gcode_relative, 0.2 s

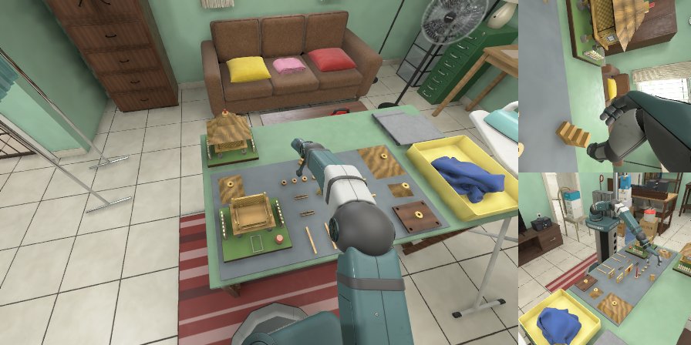R 343 747 124, 54 20 -82, -27 96 5, 47, tips 15 16 124, 22 78 125, 4 78 125. Base. Head 72 54. Camera -37 242 803, 18 55 -81, 95 -32 0

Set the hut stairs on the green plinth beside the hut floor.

G91 G1 X17.7 Y11.2 Z-7.2 A0.0 B-5.6 C3.2 S46.8
